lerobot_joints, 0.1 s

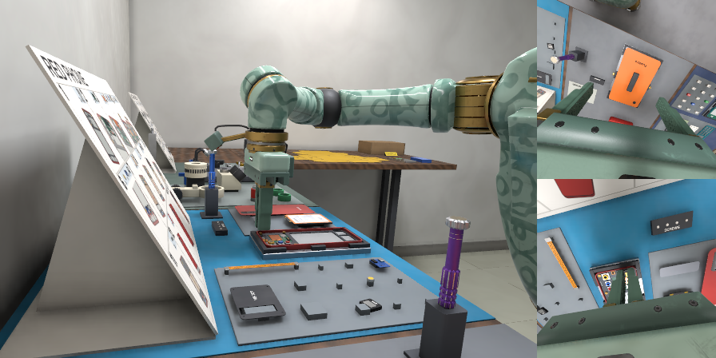R joints 103 55 -83 101 -130 113 16, 560 -295 38, 0 0 -100, -13 -99 0, 6. L joints 138 44 -95 97 159 -128 101, 535 224 234, 0 0 -100, 0 100 0, 110. Torso joints 142. Base. Camera 807 268 221, -40 -90 -18, -91 40 5
{"right_j1.pos": 103.1, "right_j2.pos": 55.2, "right_j3.pos": -82.8, "right_j4.pos": 101.5, "right_j5.pos": -130.4, "right_j6.pos": 113.4, "right_j7.pos": 16.0, "right_grip.pos": 6, "left_j1.pos": 138.3, "left_j2.pos": 43.9, "left_j3.pos": -94.9, "left_j4.pos": 97.2, "left_j5.pos": 159.0, "left_j6.pos": -128.5, "left_j7.pos": 101.0, "left_grip.pos": 100, "t1.pos": 142.0, "forward.pos": 0.0, "left.pos": 0.0, "turn_left.pos": 0.0}

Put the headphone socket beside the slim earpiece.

{"right_j1.pos": 102.7, "right_j2.pos": 55.6, "right_j3.pos": -82.6, "right_j4.pos": 101.5, "right_j5.pos": -130.4, "right_j6.pos": 113.2, "right_j7.pos": 17.0, "right_grip.pos": 6, "left_j1.pos": 138.4, "left_j2.pos": 43.9, "left_j3.pos": -94.9, "left_j4.pos": 97.2, "left_j5.pos": 159.0, "left_j6.pos": -128.5, "left_j7.pos": 101.0, "left_grip.pos": 100, "t1.pos": 142.0, "forward.pos": 0.0, "left.pos": 0.0, "turn_left.pos": 0.0}
